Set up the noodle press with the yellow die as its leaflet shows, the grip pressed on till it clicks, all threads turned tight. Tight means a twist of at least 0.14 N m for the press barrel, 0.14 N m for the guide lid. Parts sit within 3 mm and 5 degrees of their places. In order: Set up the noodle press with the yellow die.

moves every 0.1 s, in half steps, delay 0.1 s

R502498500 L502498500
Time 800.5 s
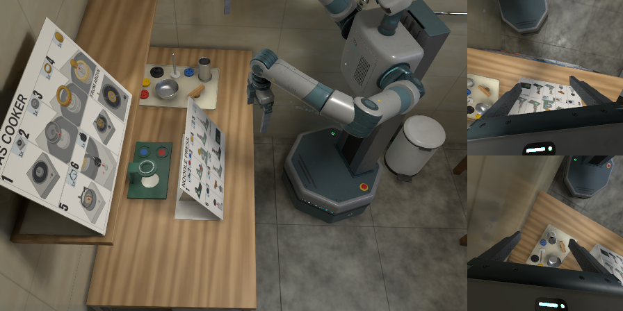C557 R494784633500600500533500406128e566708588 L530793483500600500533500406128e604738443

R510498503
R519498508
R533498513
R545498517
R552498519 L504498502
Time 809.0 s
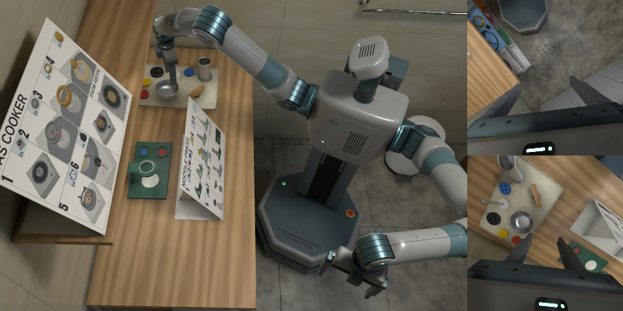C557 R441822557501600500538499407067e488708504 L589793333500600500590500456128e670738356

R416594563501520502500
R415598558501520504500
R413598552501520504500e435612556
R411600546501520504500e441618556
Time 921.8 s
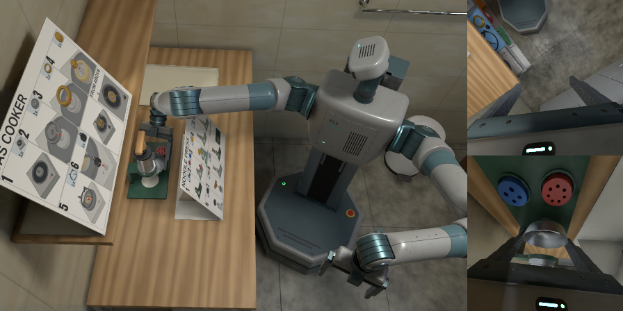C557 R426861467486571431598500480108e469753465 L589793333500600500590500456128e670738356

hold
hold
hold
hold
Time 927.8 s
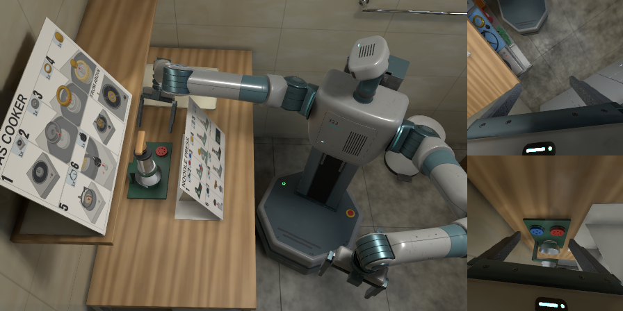C557 R425855511486571431598500479128e460757494 L589793333500600500590500456128e670738356

done
